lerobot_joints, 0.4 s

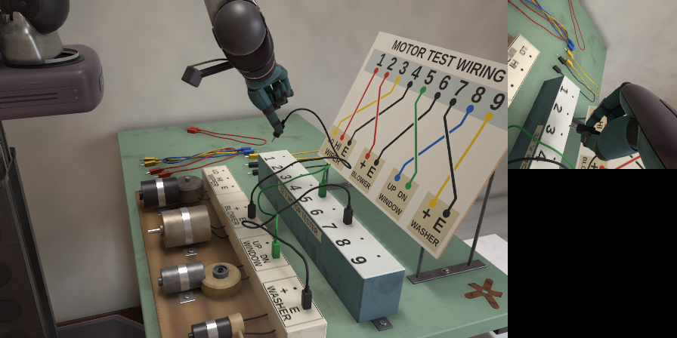R joints 14 45 -38 109 -100 -72 -3, 456 -189 200, 41 -11 -90, 26 97 0, 0, tips 15 37 124, 16 58 125, 7 45 62, -10 44 55, -22 42 50. Torso joints 800. Base. Camera 148 -930 489, 30 85 -43, 94 -33 0
{"j1.pos": 13.8, "j2.pos": 45.4, "j3.pos": -37.6, "j4.pos": 109.2, "j5.pos": -99.8, "j6.pos": -72.1, "j7.pos": -3.2, "grip.pos": 0, "thumb_x.pos": 15.5, "thumb_y.pos": 36.8, "thumb_z.pos": 123.8, "index_x.pos": 15.9, "index_y.pos": 58.1, "index_z.pos": 124.8, "middle_x.pos": 6.8, "middle_y.pos": 45.3, "middle_z.pos": 61.9, "ring_x.pos": -10.4, "ring_y.pos": 43.8, "ring_z.pos": 55.1, "little_x.pos": -22.1, "little_y.pos": 42.0, "little_z.pos": 50.3, "t1.pos": 799.7, "forward.pos": 0.0, "left.pos": 0.0, "turn_left.pos": 0.0}

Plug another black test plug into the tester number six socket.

{"j1.pos": 29.0, "j2.pos": 58.4, "j3.pos": -32.4, "j4.pos": 88.9, "j5.pos": -95.1, "j6.pos": -81.8, "j7.pos": -17.6, "grip.pos": 0, "thumb_x.pos": 18.0, "thumb_y.pos": 56.4, "thumb_z.pos": 115.8, "index_x.pos": 19.3, "index_y.pos": 39.1, "index_z.pos": 116.4, "middle_x.pos": 6.8, "middle_y.pos": 45.3, "middle_z.pos": 62.5, "ring_x.pos": -10.4, "ring_y.pos": 42.8, "ring_z.pos": 55.3, "little_x.pos": -21.3, "little_y.pos": 42.0, "little_z.pos": 51.0, "t1.pos": 799.6, "forward.pos": -0.1, "left.pos": -0.1, "turn_left.pos": 0.0}
